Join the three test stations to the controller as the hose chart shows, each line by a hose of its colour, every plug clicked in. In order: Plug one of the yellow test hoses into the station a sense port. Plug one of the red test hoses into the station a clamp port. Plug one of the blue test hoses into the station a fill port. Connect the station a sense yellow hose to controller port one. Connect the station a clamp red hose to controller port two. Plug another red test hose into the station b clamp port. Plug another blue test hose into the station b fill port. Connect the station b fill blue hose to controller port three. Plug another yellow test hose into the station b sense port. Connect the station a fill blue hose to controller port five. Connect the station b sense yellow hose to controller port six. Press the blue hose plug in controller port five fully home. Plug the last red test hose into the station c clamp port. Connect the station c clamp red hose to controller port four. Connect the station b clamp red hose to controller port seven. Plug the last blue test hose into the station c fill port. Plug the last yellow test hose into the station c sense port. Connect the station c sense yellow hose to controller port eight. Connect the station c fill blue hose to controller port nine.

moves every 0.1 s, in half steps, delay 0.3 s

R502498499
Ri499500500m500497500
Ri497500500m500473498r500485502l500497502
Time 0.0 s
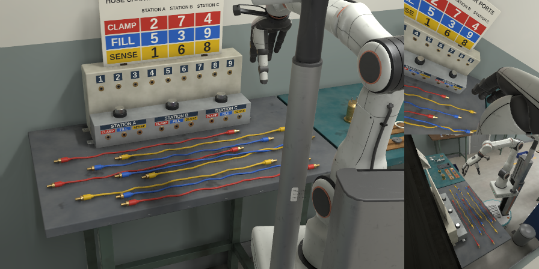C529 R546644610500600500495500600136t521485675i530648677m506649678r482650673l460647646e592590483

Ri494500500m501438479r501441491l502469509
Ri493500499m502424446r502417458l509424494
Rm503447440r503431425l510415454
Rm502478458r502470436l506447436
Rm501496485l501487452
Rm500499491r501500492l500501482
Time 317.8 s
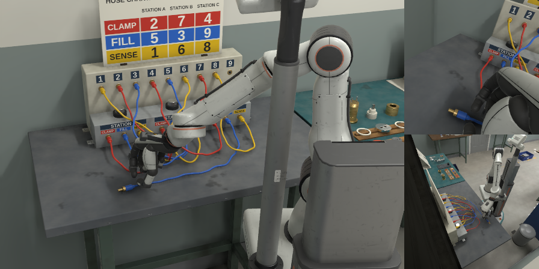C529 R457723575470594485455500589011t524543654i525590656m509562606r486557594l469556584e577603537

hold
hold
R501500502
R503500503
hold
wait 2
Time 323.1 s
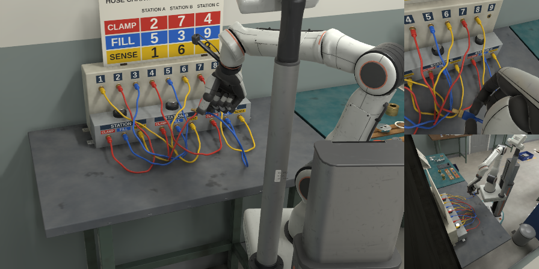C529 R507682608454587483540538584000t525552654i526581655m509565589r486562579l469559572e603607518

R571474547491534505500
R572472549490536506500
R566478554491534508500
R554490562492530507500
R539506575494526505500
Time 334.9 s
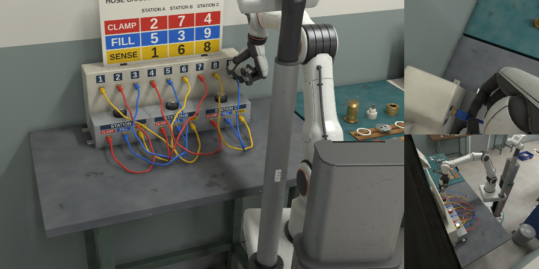C529 R533690694432572511572564526000t521556654i527575657m509564589r485561579l469560572e576612574

Rt504503497i500498496m500499508r501496504l502497504
Rt503493501i498510500m500498512r501495509l502495508
Rt503490502i498512500m500499508r500498507l501498506
Rt503491502i498512501r500500505l500499504
Rt501495501i499505501m500500503r500500503l500500503
Rt500499500i500501500m500500503r500500503
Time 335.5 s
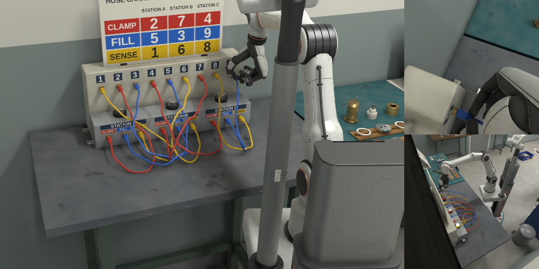C529 R532690694432572511572564527000t523552654i526581656m509562599r486556586l470555578e576612573

Ri500499500m500500503r500500503l500500503
Rm500500503r500500503
Rm500500503l500500502
hold
hold
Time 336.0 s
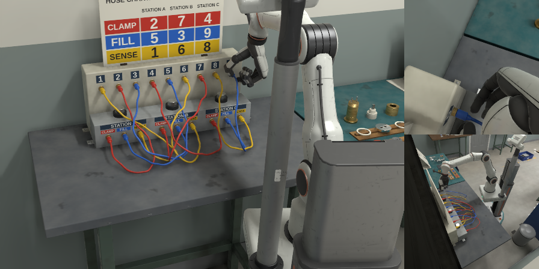C529 R532690695432572511572564527009t525545655i525588657m509562603r486557592l470555583e576612573

R510490494
R521480484
R533470468502496499500
R539466453502490496500t500499500i500501500
R537464433504480489500
R534468417505472485500t500498500i500501500
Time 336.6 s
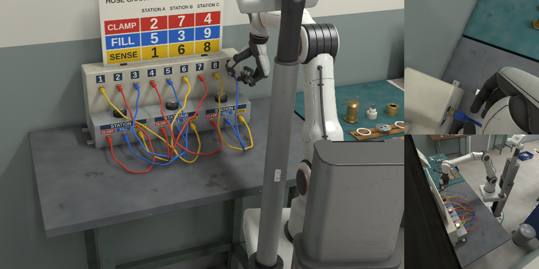C529 R534688693432572511572564527008t524545655i525588657m509561605r486557593l470555584e577611572

R533470410507470483500
R532470409507468483500t500498500i500501500
R522472409507466483500
R507476414508468485500t500498500i500502500
R489480417508468485500
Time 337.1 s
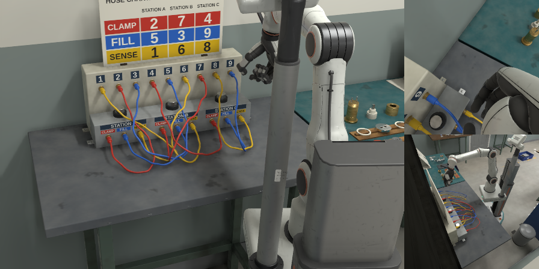C529 R544680675437578503571555543011t524544655i525589657m509562605r486557593l470555585e581605553

R471484422508466485500i499502500
R463488424511466485500t500499500
R461488425511468488500t500498500i500502500
R463486424512468489500
R461488425513468491500t500498500
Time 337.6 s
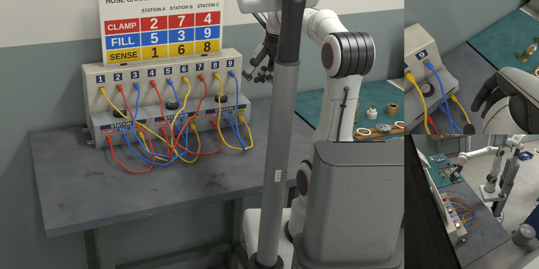C529 R545675652450586494561541568014t524542655i525592657m509562605r486557593l470555585e586603530

R463488424513468491500i500501500
R463488424512468492500t499498500i499502500
R463488424513468494500
R464488425514468495500t500498500
R464488422514468495500t500498500i500502500
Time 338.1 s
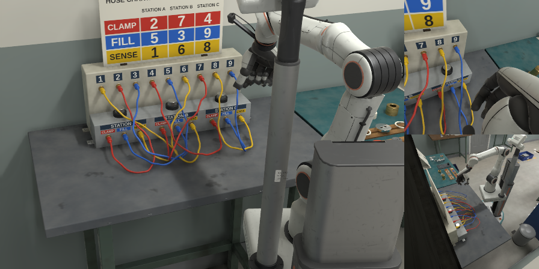C529 R535672631462592493541524588017t524539655i525594657m509562605r486557593l470555585e596607512

R464488425513468497500
R470492438510474499500
R480494459506482500500t500499500i500500499
R489496478503490500500i500500499
hold
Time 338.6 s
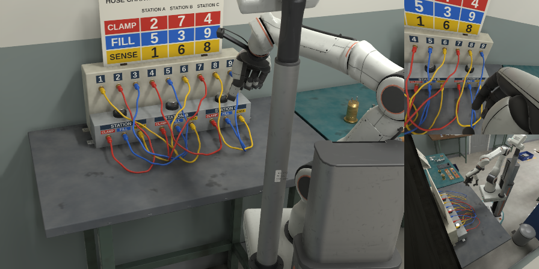C529 R525669611470595497515508599021t524537655i524597657m509562605r486557593l470555585e614615503

hold
hold
hold
hold
R501500502
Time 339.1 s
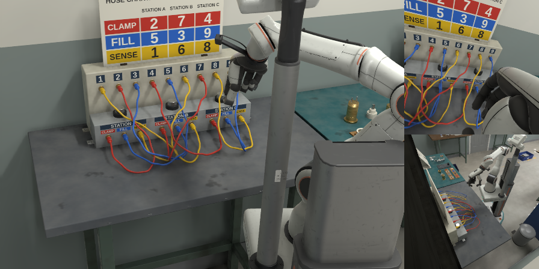C529 R523669605470596498506504600023t524536655i524597656m509562605r486557593l470555585e620617503

R500500503
hold
hold
hold
hold
hold
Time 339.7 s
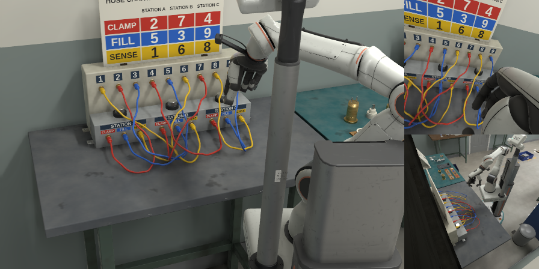C529 R522669606470595498506504600023t524536655i524597656m509562605r486557593l470555585e619617503

hold
hold
hold
hold
hold
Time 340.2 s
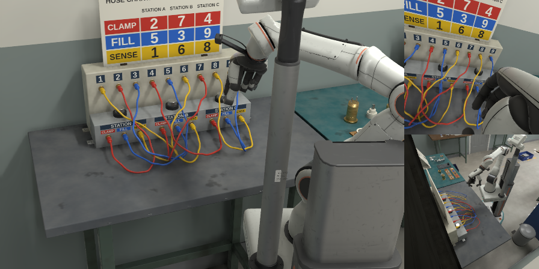C529 R522669606470595498506504600023t524536655i524597656m509562605r486557593l470555585e619617503

hold
hold
hold
hold
hold
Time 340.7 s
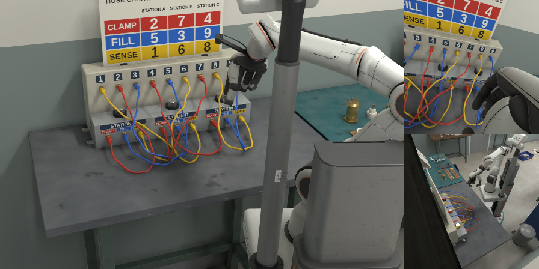C529 R522669606470595498506504600023t524536655i524597656m509562605r486557593l470555585e619617503

done
